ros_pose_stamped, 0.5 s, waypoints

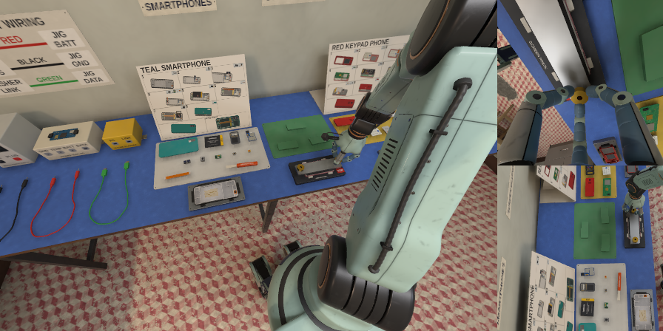R 283 -306 876, 0 -1 -100, 46 -89 1, 21, tips 0 -18 146, 15 10 146, -17 9 146. Camera 37 183 1490, 49 -21 -85, -39 -92 0
pose: {position: {x: 0.2827, y: -0.3059, z: 0.8765}, orientation: {x: 0.971, y: 0.239, z: -0.002, w: 0.004}}
gripper: {position: 0.0214}
thumb: {thumb_x: 0.0000, thumb_y: -0.0184, thumb_z: 0.1461}
index: {index_x: 0.0155, index_y: 0.0099, index_z: 0.1459}
middle: {middle_x: -0.0171, middle_y: 0.0092, middle_z: 0.1456}

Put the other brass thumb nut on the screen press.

pose: {position: {x: 0.2827, y: -0.3067, z: 0.8763}, orientation: {x: 0.937, y: -0.349, z: 0.001, w: 0.003}}
gripper: {position: 0.0064}
thumb: {thumb_x: 0.0000, thumb_y: -0.0077, thumb_z: 0.1405}
index: {index_x: 0.0025, index_y: 0.0018, index_z: 0.1390}
middle: {middle_x: -0.0054, middle_y: -0.0003, middle_z: 0.1387}
